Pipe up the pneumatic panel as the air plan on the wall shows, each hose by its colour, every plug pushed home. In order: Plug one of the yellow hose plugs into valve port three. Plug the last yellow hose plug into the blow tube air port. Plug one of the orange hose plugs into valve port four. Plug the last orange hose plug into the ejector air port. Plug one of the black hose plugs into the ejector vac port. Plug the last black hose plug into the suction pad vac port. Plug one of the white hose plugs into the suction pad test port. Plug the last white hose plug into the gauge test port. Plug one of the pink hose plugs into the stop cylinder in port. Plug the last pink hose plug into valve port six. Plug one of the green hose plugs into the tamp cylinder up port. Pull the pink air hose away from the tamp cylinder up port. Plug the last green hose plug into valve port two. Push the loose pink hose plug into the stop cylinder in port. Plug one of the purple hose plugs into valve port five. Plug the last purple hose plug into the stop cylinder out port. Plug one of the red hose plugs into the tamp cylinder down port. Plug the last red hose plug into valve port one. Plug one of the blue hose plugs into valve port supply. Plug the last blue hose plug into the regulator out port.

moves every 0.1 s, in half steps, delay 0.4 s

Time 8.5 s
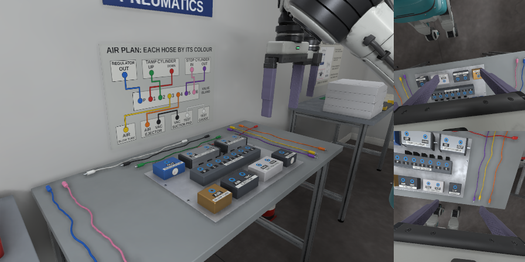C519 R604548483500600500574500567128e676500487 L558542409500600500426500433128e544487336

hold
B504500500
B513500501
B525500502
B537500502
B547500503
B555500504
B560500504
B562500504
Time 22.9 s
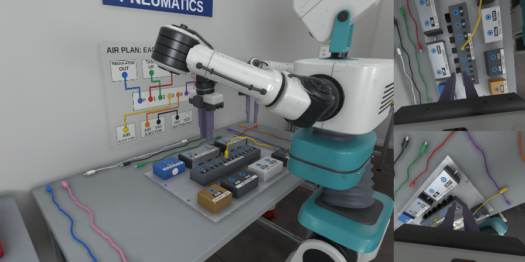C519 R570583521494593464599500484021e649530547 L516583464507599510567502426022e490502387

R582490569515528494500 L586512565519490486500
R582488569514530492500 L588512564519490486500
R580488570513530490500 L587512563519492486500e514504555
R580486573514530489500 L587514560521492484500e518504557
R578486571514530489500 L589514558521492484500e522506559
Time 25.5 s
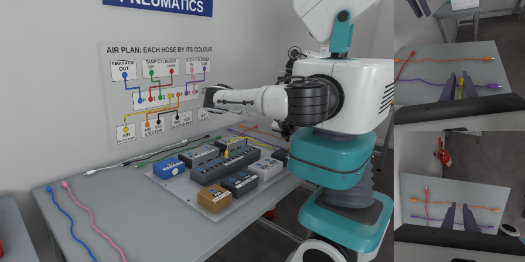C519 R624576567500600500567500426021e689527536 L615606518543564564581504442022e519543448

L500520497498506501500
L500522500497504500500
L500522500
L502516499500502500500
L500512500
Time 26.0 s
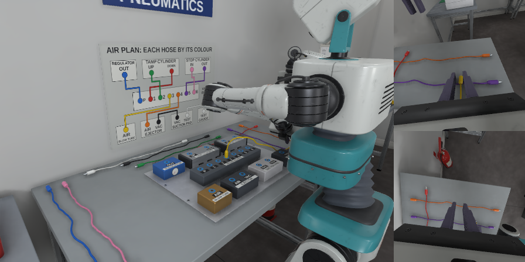C519 R624576567500600500567500426021e689527536 L615609517548565559576503435022e518541448

L500510500e504502502
hold
hold
hold
L500500500500500500478
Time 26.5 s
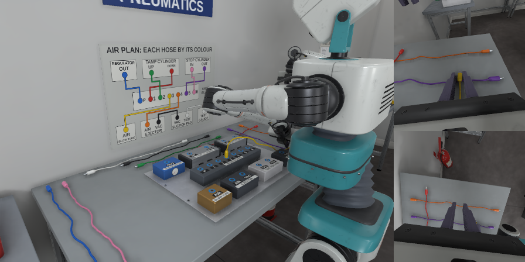C519 R624576567500600500567500426021e689527536 L615614517549565558575502434022e519544448

hold
hold
hold
hold
hold
hold
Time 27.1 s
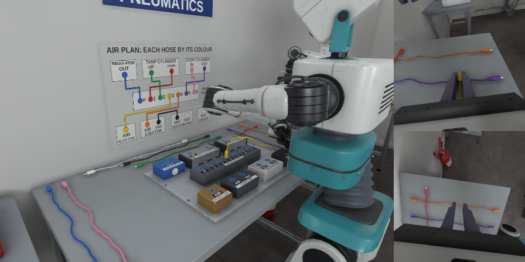C519 R624576567500600500567500426021e689527536 L615614517549565558575502434013e519543448

hold
L492476493498498501500
L481454484494496505500
L456452465487494512500e483406498
L435460446479492518500e483384488
L424470435474490519500e482386476
L420476430473490520500
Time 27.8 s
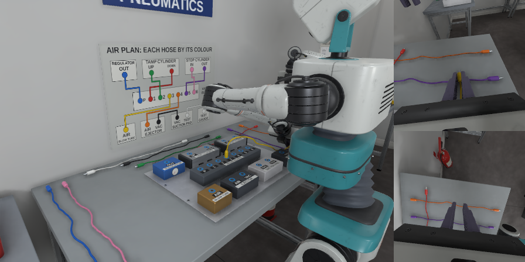C519 R624576567500600500567500426021e689527536 L613609515547567557576502435013e517538448

L418480427471490522500
L416482425470490523500e490416460
L416484425470492520500e490430457
L416486425470492520500
L416486425470492520500
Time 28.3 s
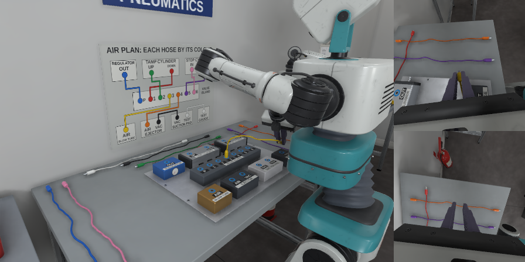C519 R624576567500600500567500426021e689527536 L593601498528585544581503442013e512510441

L416484425469492518500
L417486422469492518500
L417488422467492520500
L416488421467492520500e490480463
L417488420468492517500e490482463
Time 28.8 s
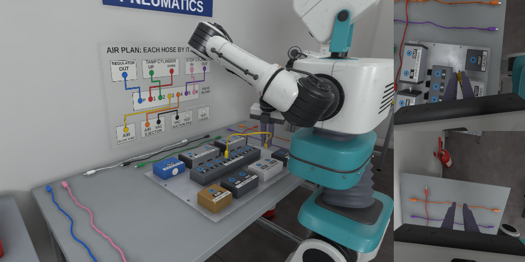C519 R624576567500600500567500426021e690527536 L570596477509598520585503448013e507497428

L420488420468494517500e489488466
L420490420468496517500e489492468
L420492417469496516500e489494466
R500500500 L422492416472496516500
L426494415474498515500
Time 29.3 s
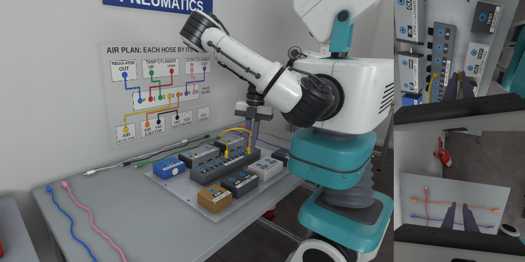C519 R624576567500600500567500426021e690527536 L547592456492599491588503453013e503492416

L430496413477502512500
L433498410480504510500e485500446
L440504410482504509500e476518441
L446516418486504508500e463552438
L456528431490504507500e465562444
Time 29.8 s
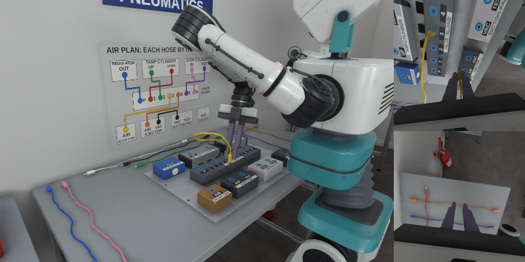C519 R624576567500600500567500426021e690527536 L527591432480592467589502454013e498491404

L473534458494502505500e478544474
L491532484e487534500
L499520498e491530504
L500510500e492522496
Le496512498
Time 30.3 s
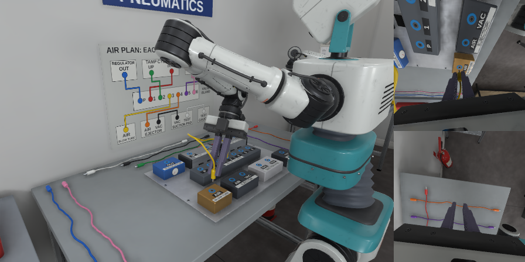C519 R624576566500600500567500426021e690527536 L514596413474587458587502451013e491502389

hold
hold
hold
hold
L502500503497502500500
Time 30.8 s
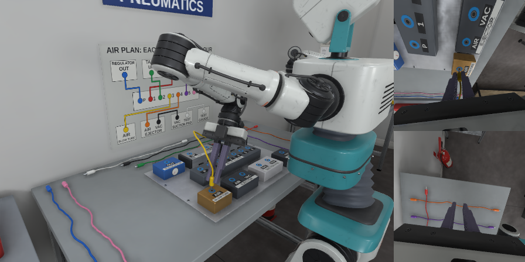C519 R624576567500600500567500426021e690527536 L514599412474587457587502451013e489507389

L505498504494502502500
L504502502496500501500
L501506502
L500510500
L500510500
L500508500
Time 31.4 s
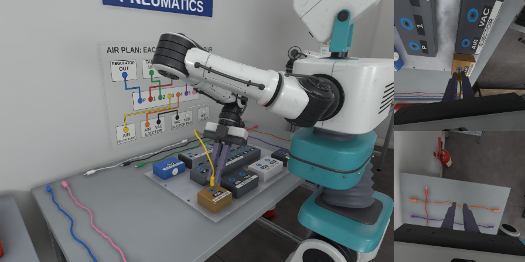C519 R624576567501600500567500426021e690527536 L514598413473585455586502450013e489507393

L500508500
hold
hold
hold
hold
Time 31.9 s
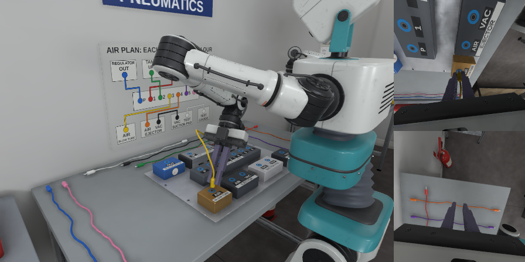C519 R624576567500600500567500426021e690527536 L515600413473585455587501450013e489508394

L500516500
L500526500
L499534498
L499542498
L499542498
L500534500
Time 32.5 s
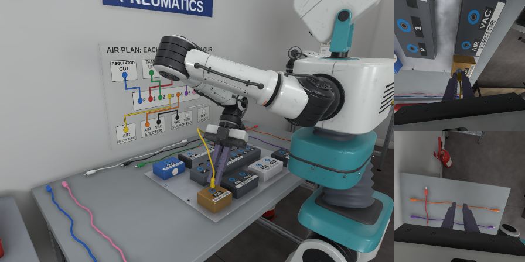C519 R624576567500600500567500426021e690527536 L515600413472584454587502450013e489508395

hold
hold
hold
hold
L500520500
